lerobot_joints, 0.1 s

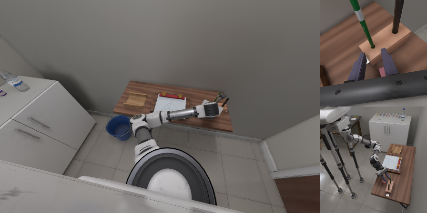R joints -40 57 91 124 -22 -75 -52, 739 -246 66, 68 -34 -64, -44 -90 0, 32. Torso joints 624. Base. Camera 244 14 625, 60 11 -79, 18 -98 0
{"j1.pos": -40.4, "j2.pos": 56.7, "j3.pos": 91.4, "j4.pos": 123.8, "j5.pos": -21.6, "j6.pos": -75.2, "j7.pos": -52.3, "grip.pos": 29, "t1.pos": 624.1, "forward.pos": 0.0, "left.pos": 0.0, "turn_left.pos": 0.0}

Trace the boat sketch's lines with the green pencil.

{"j1.pos": -37.8, "j2.pos": 57.6, "j3.pos": 90.0, "j4.pos": 120.3, "j5.pos": -22.1, "j6.pos": -74.1, "j7.pos": -52.7, "grip.pos": 26, "t1.pos": 625.0, "forward.pos": -0.1, "left.pos": 0.1, "turn_left.pos": 0.0}
